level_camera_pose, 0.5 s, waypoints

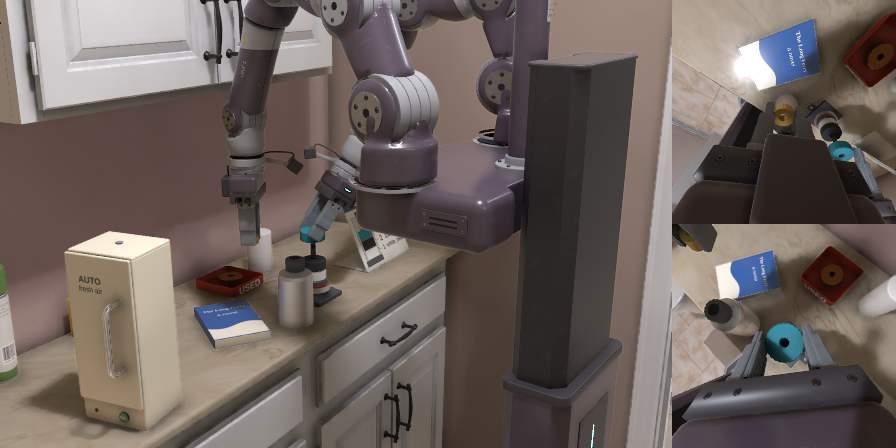R -55 465 1514, -54 82 -19, -34 0 94, 50. L -164 435 1381, 1 100 -1, 10 1 100, 27. Base. Camera 614, 0 29 96, 100 1 0
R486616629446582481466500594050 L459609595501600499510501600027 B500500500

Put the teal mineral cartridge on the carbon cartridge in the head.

R486618629446582481466500594047 L459609595501600499510501600022
